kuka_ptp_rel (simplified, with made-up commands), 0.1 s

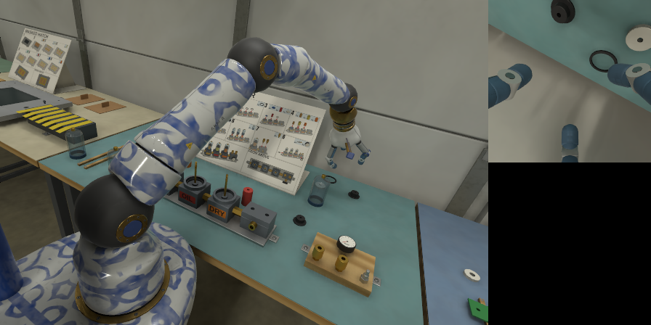R joints 15 46 -12 65 12 37 -111, 725 -265 137, 49 -21 -84, 16 97 -15, 77, tips 0 -46 147, 40 24 147, -40 24 147. Torso joints 508. Base. Camera -152 -301 510, 80 36 -48, 47 -87 13

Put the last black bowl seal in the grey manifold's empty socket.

PTP_REL {A1 -1.19, A2 2.12, A3 -0.68, A4 -1.13, A5 0.45, A6 -2.14, A7 2.97}
